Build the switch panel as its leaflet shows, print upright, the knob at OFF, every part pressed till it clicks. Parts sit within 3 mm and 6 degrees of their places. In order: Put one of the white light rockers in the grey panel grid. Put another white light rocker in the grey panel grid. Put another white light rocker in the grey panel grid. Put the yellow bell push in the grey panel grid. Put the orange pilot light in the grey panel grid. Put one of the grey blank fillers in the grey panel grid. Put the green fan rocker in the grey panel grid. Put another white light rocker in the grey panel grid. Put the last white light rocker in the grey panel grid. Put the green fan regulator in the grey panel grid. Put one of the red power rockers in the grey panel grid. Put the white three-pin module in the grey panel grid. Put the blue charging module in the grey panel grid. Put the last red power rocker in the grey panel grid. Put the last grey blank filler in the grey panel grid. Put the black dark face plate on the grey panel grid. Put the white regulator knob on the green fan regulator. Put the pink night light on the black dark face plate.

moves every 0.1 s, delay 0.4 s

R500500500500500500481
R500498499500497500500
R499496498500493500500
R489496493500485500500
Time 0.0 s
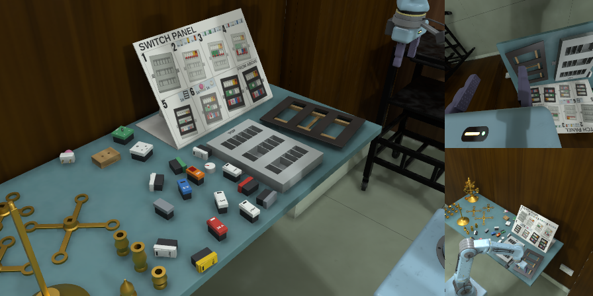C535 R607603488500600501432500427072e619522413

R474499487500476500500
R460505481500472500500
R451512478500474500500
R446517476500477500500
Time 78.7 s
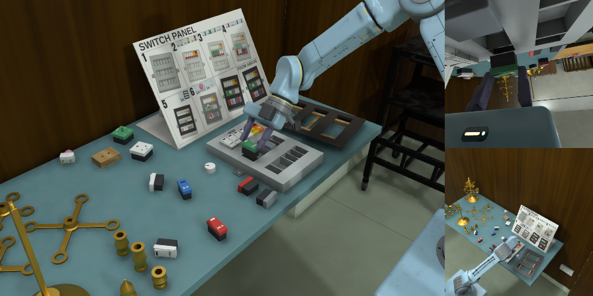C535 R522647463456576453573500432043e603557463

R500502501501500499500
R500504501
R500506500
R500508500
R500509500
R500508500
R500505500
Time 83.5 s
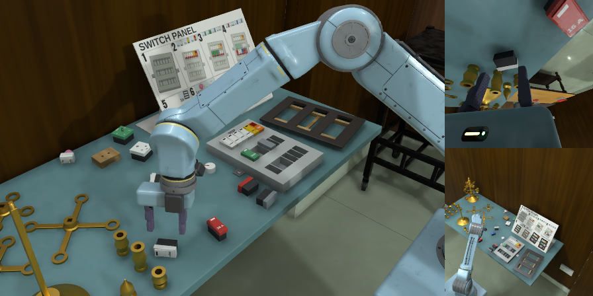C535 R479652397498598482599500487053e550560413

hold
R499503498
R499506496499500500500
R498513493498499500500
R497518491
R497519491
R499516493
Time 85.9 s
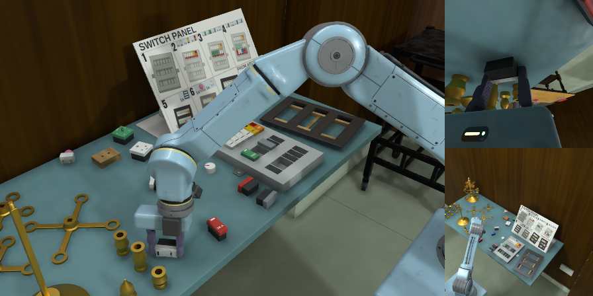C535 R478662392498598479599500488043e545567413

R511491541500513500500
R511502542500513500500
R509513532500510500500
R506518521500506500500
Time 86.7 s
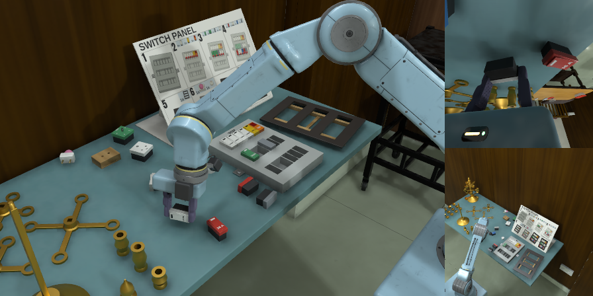C535 R483658412493598480594500467043e553561421

hold
hold
R500501499500500500510
R500501499500500500509
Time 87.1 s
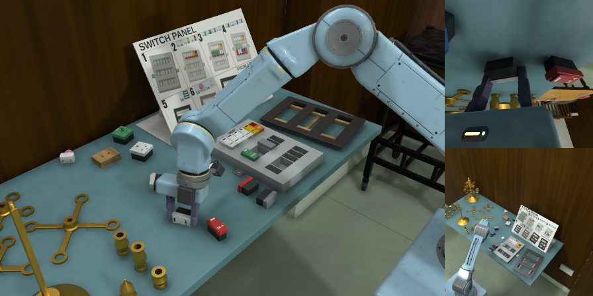C535 R483662413493598481594500465043e552563423

hold
R500500500
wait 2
R500493500
R501485499502500499500
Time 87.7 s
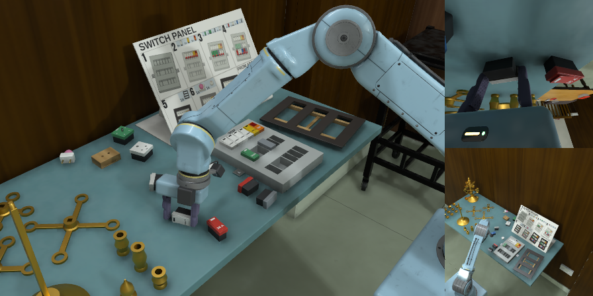C535 R484662413493598481594500465053e552563423

R501478498510500496500
R501476497518500493500
R500480496525499490500
R500486497531499488500
R498491496533500488500
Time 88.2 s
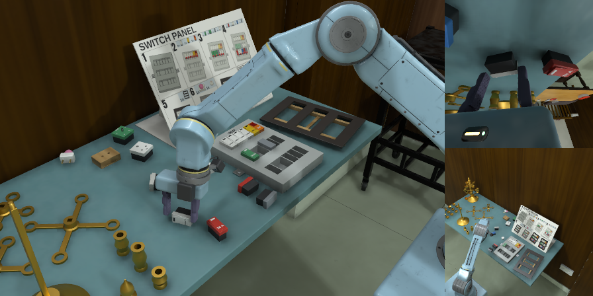C535 R484658413494598483594500465053e552561422

R498493496533500488500
R498497497530499489500
R498501497526499491500
R499504498519500493500
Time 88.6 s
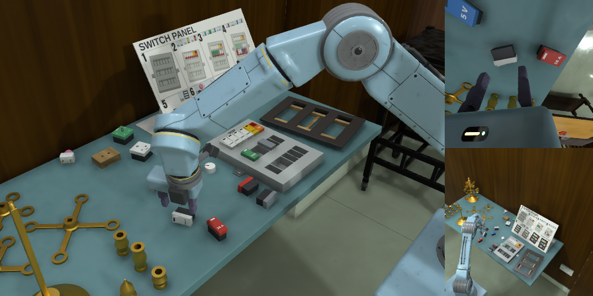C535 R484650412509597522594500465053e549557401

R500505499511500496500
R500504500505500498500
R500501500
hold
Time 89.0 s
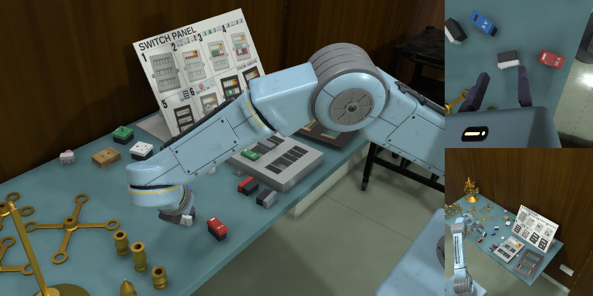C535 R483649410521579558594500465053e542566380

hold
hold
hold
hold
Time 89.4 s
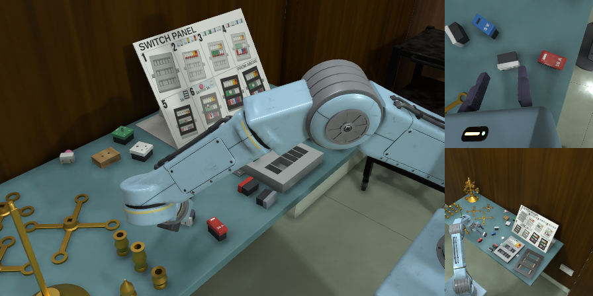C535 R483651410523574563594500465053e540570376

R500503500
R500507501
R500514502
R501517503
R502517505
R502515506
R501511504
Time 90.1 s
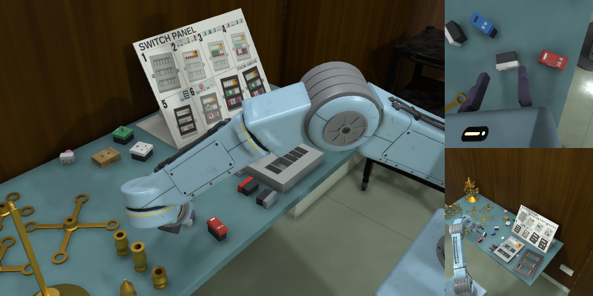C535 R483653410524574563594500465053e540571376

R501506502501500500495
R500502501
R499501501
hold
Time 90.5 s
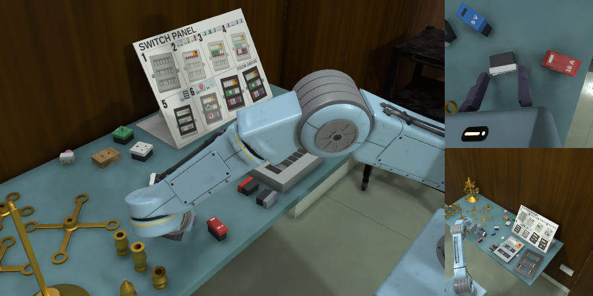C535 R484660412524574563594500465053e538574377

hold
R500500500500500500485
hold
hold
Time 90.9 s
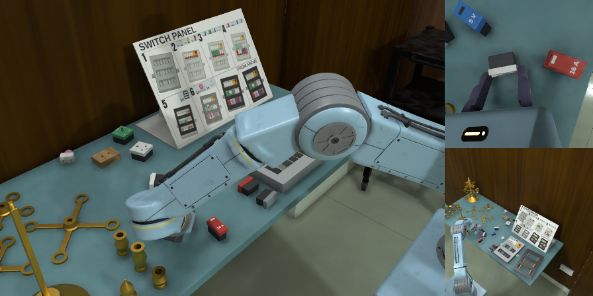C535 R484661413524574563594500465048e537575377

hold
hold
hold
hold
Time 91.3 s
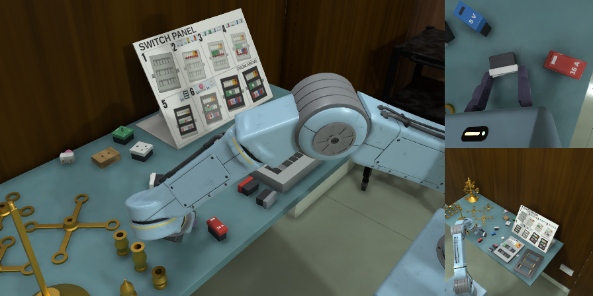C535 R484661413524574563594500465044e537575377

hold
R500492500
R501484501498500500500
R508478510490503504500
R517476522482505507500
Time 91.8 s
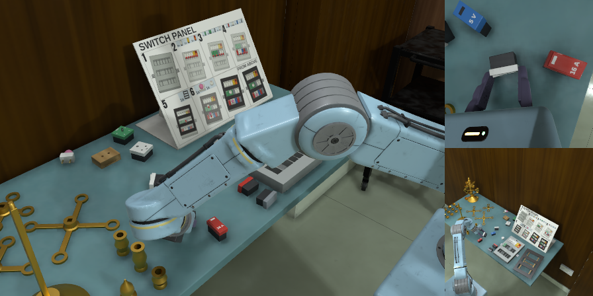C535 R484661413524574564594500465043e537575377

R526476534478507509500e532453548
R531479539476507511500
R533483541477507512500
R533485541478507511500e541469551
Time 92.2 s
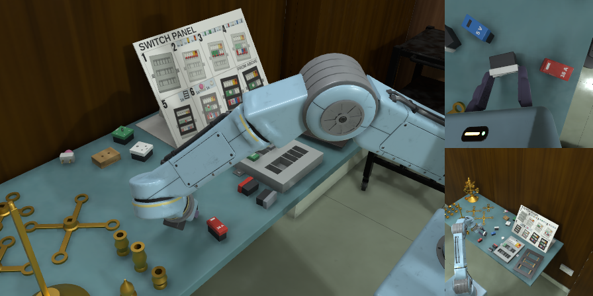C535 R486654416522580556593500463043e540569380

R531488538480506511500e539477546
R530489537481506511500e538483544
R529491537482506511500
R529492536482506511500
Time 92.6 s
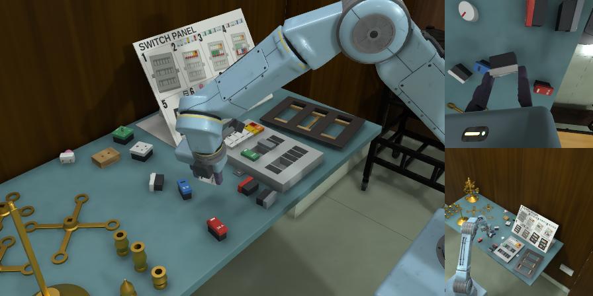C535 R499646432512596523589500454043e555551403

R528493535482505511500
R528494535483505511500
R528495536483505512500
R529496537482506513500
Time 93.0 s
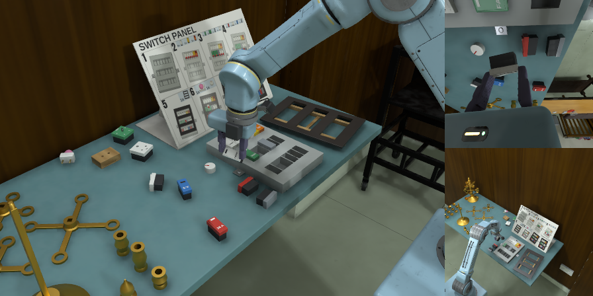C535 R512641448496600495584501446043e572543422

R530498538481507514500
R528501536482507515500
R524506531483506515500
R517511521486504512500
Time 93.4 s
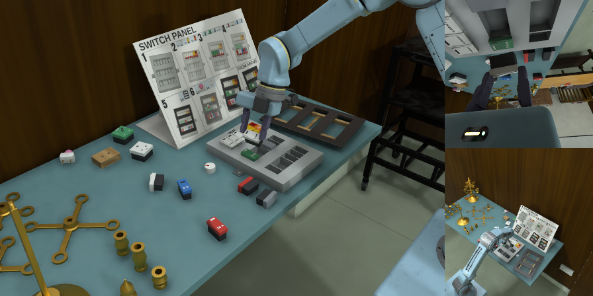C535 R525639464478593471580500440043e589543441

R509513511492502507500
R502511502
R500506500
hold
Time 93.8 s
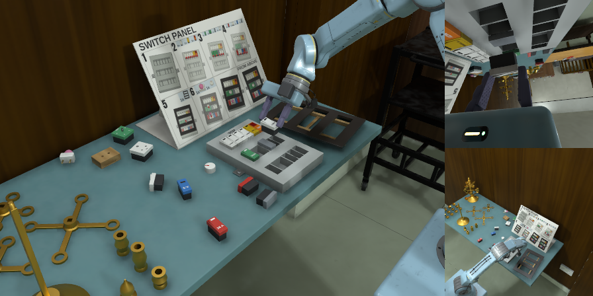C535 R536640478456576452574500433043e606551459

hold
hold
hold
hold
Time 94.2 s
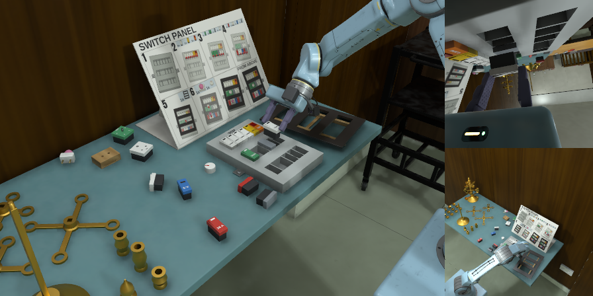C535 R537644479453572449574500432043e610556465

hold
R500502500500501499500
R501504500501501499500
R501509499
R500514500
R500517500e495509505
R500515500
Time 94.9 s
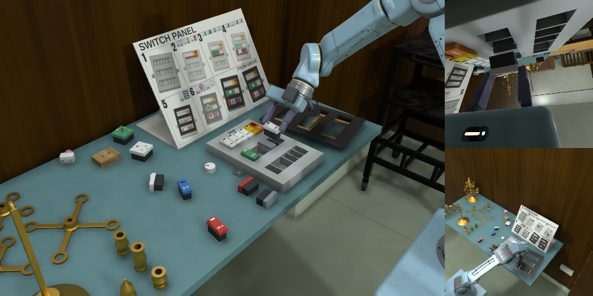C535 R537645479453573450573500432043e610556465

R500509500
hold
hold
R500508500
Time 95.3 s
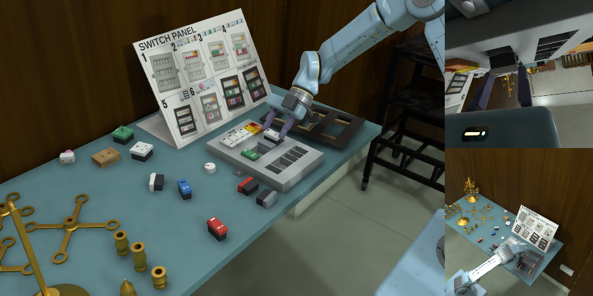C535 R537650479453573450573500432043e609559466

R500514500
R500517500
R500516500
R500516500
hold
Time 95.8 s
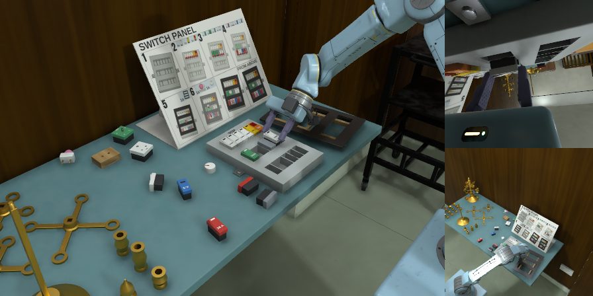C535 R537652479453573450573501432043e608560467

hold
R500505500
R500500500
R500498500
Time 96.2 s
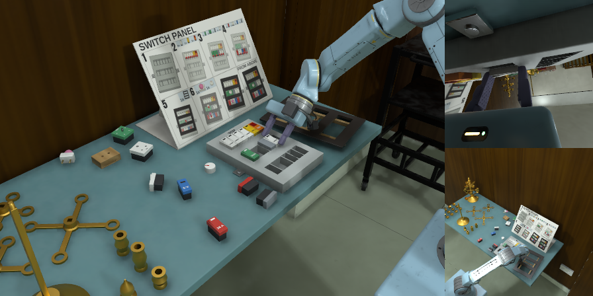C535 R537655479452572450573502432043e609563469

R500498500499500498510
R500498500500500499509
R500498500500500499500
hold
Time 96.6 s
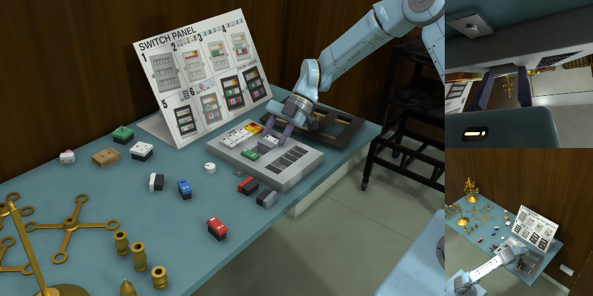C535 R537655479452573450573501432043e609562469

hold
hold
R500492500
R498485498501501499500
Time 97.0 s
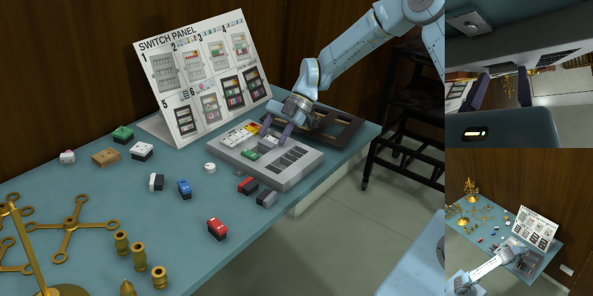C535 R537654479453573450573500432053e608562468

R486479491504506496500
R471478482507512492500
R459483476509515490500
R453491475509515489500
R451497476507514489500
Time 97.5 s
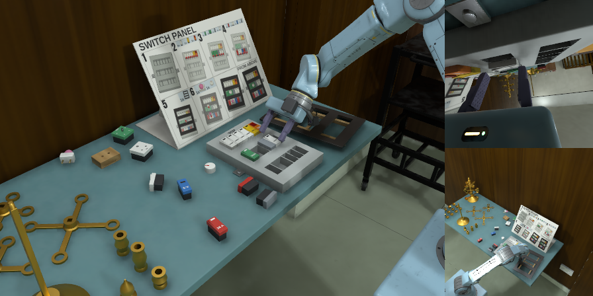C535 R537651479453574451573500431053e608559466

R451498475507514489500e456495466
R453499476507513489500e460501471
R451500476506513488500e459507474
R449503475505514488500e457514475
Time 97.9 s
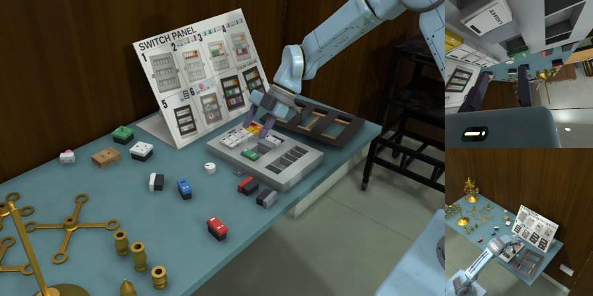C535 R521644470456584469558500418053e595548451

R447504474505515487500e453521474
R448506475504516487500
R452507477503515488500
R457508480502513488500
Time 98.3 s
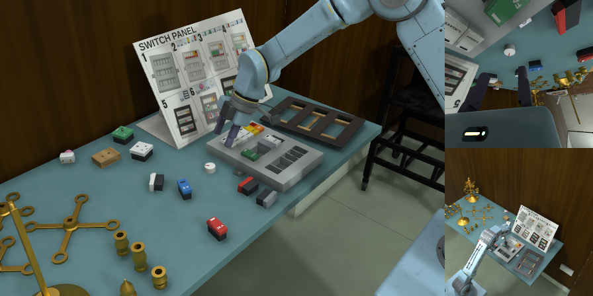C535 R500643460466593485541500409053e576548438

R461508483502512489500
R467510485501511490500
R475511488501509492500
R484511494501506494500
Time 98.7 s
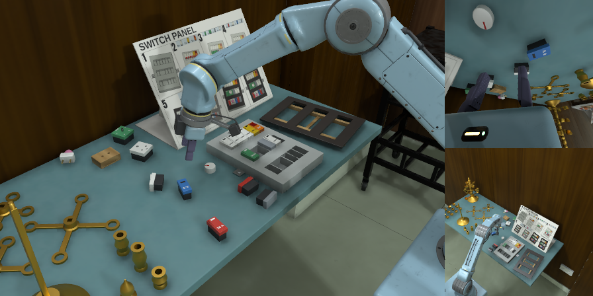C535 R478645449482598496519500402053e556560425

R492508497500504497500
hold
hold
hold
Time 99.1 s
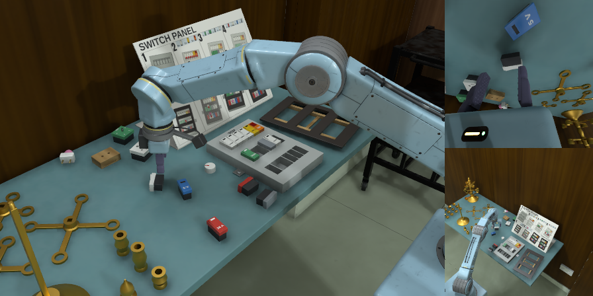C535 R464649442497600500503500400053e540578417

hold
hold
R499503500
R497507499500499499500
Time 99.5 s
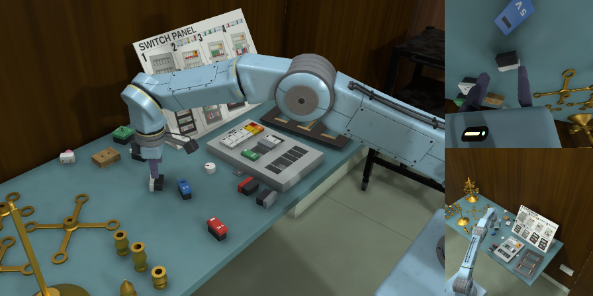C535 R462651441500600500499500400053e537584416

R495514499
R493518499
R495519500
R496517500
R497512500
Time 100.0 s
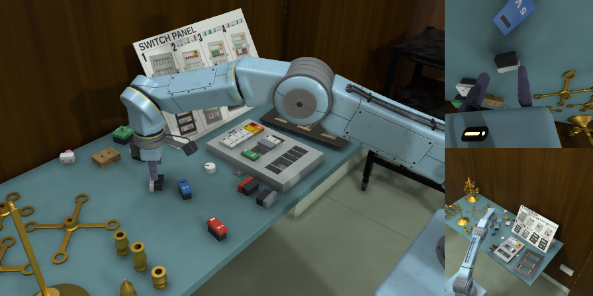C535 R461653441500600500500500400053e537585416

R498507500500500500495
R500503501
R500501502
hold
